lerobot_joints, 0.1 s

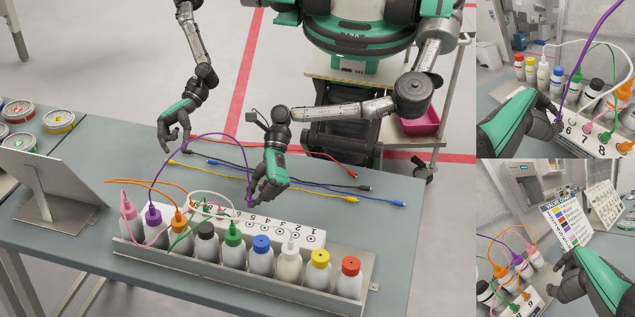R joints 65 87 -85 122 8 -50 155, 519 -370 170, 71 35 -61, 45 -89 2, 15, tips 14 26 125, 15 68 126, 6 43 74, -10 40 66, -21 39 60. L joints 69 -1 -88 71 14 -76 141, 583 -141 106, 46 -46 -76, -71 -71 0, 3, tips 15 -34 124, 16 -58 126, 6 -44 65, -10 -43 57, -22 -42 52. Torso joints 332. Base. Camera 1526 182 1072, -72 -27 -64, -33 94 -3
{"right_j1.pos": 64.7, "right_j2.pos": 87.4, "right_j3.pos": -85.1, "right_j4.pos": 122.1, "right_j5.pos": 8.2, "right_j6.pos": -50.0, "right_j7.pos": 155.2, "right_grip.pos": 15, "right_thumb_x.pos": 14.4, "right_thumb_y.pos": 25.9, "right_thumb_z.pos": 124.5, "right_index_x.pos": 14.8, "right_index_y.pos": 67.9, "right_index_z.pos": 125.7, "right_middle_x.pos": 6.3, "right_middle_y.pos": 43.0, "right_middle_z.pos": 73.6, "right_ring_x.pos": -10.0, "right_ring_y.pos": 40.2, "right_ring_z.pos": 65.7, "right_little_x.pos": -21.0, "right_little_y.pos": 38.8, "right_little_z.pos": 59.8, "left_j1.pos": 68.5, "left_j2.pos": -1.3, "left_j3.pos": -88.0, "left_j4.pos": 70.7, "left_j5.pos": 13.6, "left_j6.pos": -76.3, "left_j7.pos": 141.3, "left_grip.pos": 3, "left_thumb_x.pos": 15.3, "left_thumb_y.pos": -33.5, "left_thumb_z.pos": 124.3, "left_index_x.pos": 15.7, "left_index_y.pos": -58.5, "left_index_z.pos": 125.9, "left_middle_x.pos": 6.4, "left_middle_y.pos": -44.1, "left_middle_z.pos": 64.5, "left_ring_x.pos": -10.1, "left_ring_y.pos": -42.9, "left_ring_z.pos": 57.1, "left_little_x.pos": -21.7, "left_little_y.pos": -41.9, "left_little_z.pos": 51.6, "t1.pos": 332.5, "forward.pos": 0.0, "left.pos": 0.0, "turn_left.pos": 0.0}

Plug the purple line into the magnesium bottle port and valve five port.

{"right_j1.pos": 59.1, "right_j2.pos": 84.5, "right_j3.pos": -88.3, "right_j4.pos": 124.2, "right_j5.pos": -4.3, "right_j6.pos": -56.0, "right_j7.pos": 167.6, "right_grip.pos": 15, "right_thumb_x.pos": 14.5, "right_thumb_y.pos": 25.8, "right_thumb_z.pos": 124.6, "right_index_x.pos": 14.5, "right_index_y.pos": 66.7, "right_index_z.pos": 125.6, "right_middle_x.pos": 6.2, "right_middle_y.pos": 43.0, "right_middle_z.pos": 73.7, "right_ring_x.pos": -10.0, "right_ring_y.pos": 40.5, "right_ring_z.pos": 65.3, "right_little_x.pos": -20.6, "right_little_y.pos": 38.8, "right_little_z.pos": 59.8, "left_j1.pos": 68.4, "left_j2.pos": -1.3, "left_j3.pos": -87.8, "left_j4.pos": 69.2, "left_j5.pos": 12.9, "left_j6.pos": -75.5, "left_j7.pos": 141.5, "left_grip.pos": 0, "left_thumb_x.pos": 16.4, "left_thumb_y.pos": -41.1, "left_thumb_z.pos": 122.2, "left_index_x.pos": 16.7, "left_index_y.pos": -51.0, "left_index_z.pos": 123.7, "left_middle_x.pos": 6.4, "left_middle_y.pos": -44.2, "left_middle_z.pos": 64.7, "left_ring_x.pos": -10.7, "left_ring_y.pos": -43.3, "left_ring_z.pos": 56.7, "left_little_x.pos": -21.3, "left_little_y.pos": -41.9, "left_little_z.pos": 51.7, "t1.pos": 332.4, "forward.pos": 0.0, "left.pos": -0.1, "turn_left.pos": 0.0}
